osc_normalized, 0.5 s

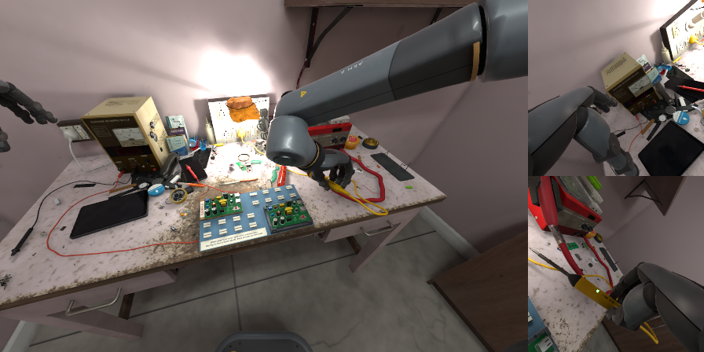R 469 -181 126, -7 -33 -94, 55 -80 24, 11, tips 16 32 123, 25 60 125, 6 60 124, -14 59 121. L 468 500 284, 0 0 -100, -98 -21 1, 96, tips 17 13 122, 29 -106 123, 6 -107 125, -18 -107 121. Base. Head 0 43. Camera 133 0 465, 73 0 -68, 0 -100 0

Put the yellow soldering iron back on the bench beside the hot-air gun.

[0.296, 0.234, -0.359, 0.287, -0.320, -0.469, 1.00, 0.000, 0.000, 0.000, 0.000, 0.000, 0.000, 0.000, 0.000, 0.000, 0.000, 0.000, 0.000, 0.000, 0.000, 0.000, 0.000, 0.000, 0.000, -1.00, 0.000, 0.000, 0.000, 0.000, 0.000, 0.000, 0.000, 0.000, 0.000, 0.000, 0.000, 0.000, 0.000, 0.000, 0.000, 0.000, 0.000]
